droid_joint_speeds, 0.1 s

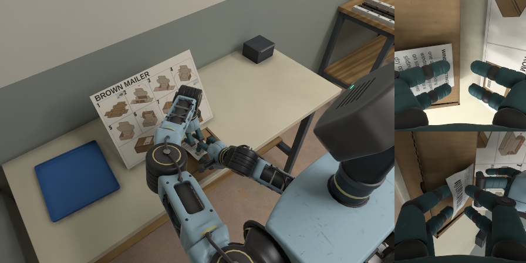R joints 1 -5 -43 118 -36 -81 36, 475 -15 921, 79 -2 -62, 62 -1 79, 18, tips 18 -20 131, 19 14 131, -19 14 130, -19 -18 131. L joints 85 -2 -100 49 86 -73 -129, 589 -17 890, 16 -1 -99, 99 -2 16, 23, tips 19 20 109, 19 -20 109, -19 -20 109, -19 19 109. Torso joints 703. Base. Camera -2 357 1720, 53 -38 -75, -60 -80 -2

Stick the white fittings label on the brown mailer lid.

[-0.05, 0.06, -0.02, 0.00, -0.05, 0.12, 0.10, 0.84, 0.000, 0.000, 0.000, 0.000, 0.000, 0.000, 0.000, 0.000, 0.000, 0.000, 0.000, 0.000, -0.12, -0.03, -0.02, -0.06, -0.07, 0.08, 0.00, 0.79, 0.000, 0.000, 0.000, 0.000, 0.000, 0.000, 0.000, 0.000, 0.000, 0.000, 0.000, 0.000, 0.000, 0.000, 0.000, 0.00]
